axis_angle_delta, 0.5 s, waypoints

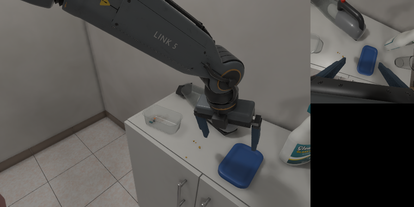R 710 -229 113, 38 -5 -93, 23 -96 15, 128. Camera 289 -391 519, 54 63 -56, 74 -67 -4

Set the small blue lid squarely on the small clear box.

position: 2.1 -4.1 -1.5; rotation: 0.76 -0.26 -0.60 12.3
